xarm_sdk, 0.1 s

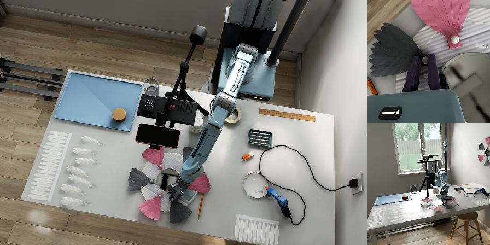R 863 -250 25, 66 -38 -64, -50 -87 0, 16. Base. Camera 1151 -206 1617, -40 -3 -92, -18 98 4
arm.set_servo_cartesian([862.7, -250.4, 25.4, -179.6, -49.9, -30.3])
arm.set_gripper_position(187)
base.move(0.0, 0.0, 0.0)

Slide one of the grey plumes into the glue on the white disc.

arm.set_servo_cartesian([863.6, -248.3, 26.3, -179.4, -50.1, -30.3])
arm.set_gripper_position(180)
